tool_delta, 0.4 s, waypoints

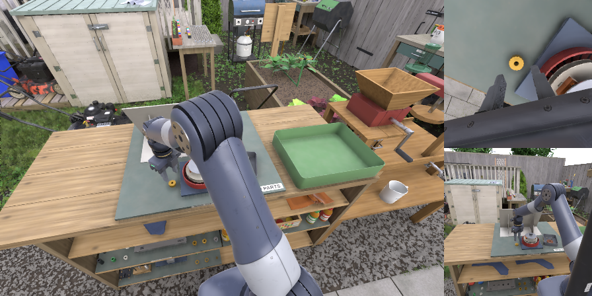R -201 605 474, 0 100 0, 52 0 86, 42. Base. Camera 690, 0 70 72, 100 0 0

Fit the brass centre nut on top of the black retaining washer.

R503497556500501486500 B500500500
